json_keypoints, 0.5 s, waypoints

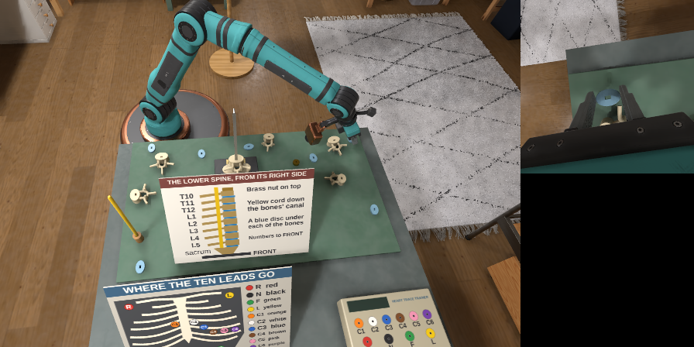R -180 882 54, -32 28 -90, 66 75 0, 40. Base. Camera 672 1024 989, -45 -29 -84, -60 80 4
{"arm": {"points": [-140.8, 848.3, 162.2, -199.4, 859.7, 53.8, -159.9, 905.1, 54.0]}, "base": [0.0, 0.0, 0.000]}

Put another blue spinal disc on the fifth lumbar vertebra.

{"arm": {"points": [-74.9, 835.6, 210.0, -119.7, 797.7, 101.6, -130.5, 852.9, 101.4]}, "base": [0.2, 0.0, 0.000]}
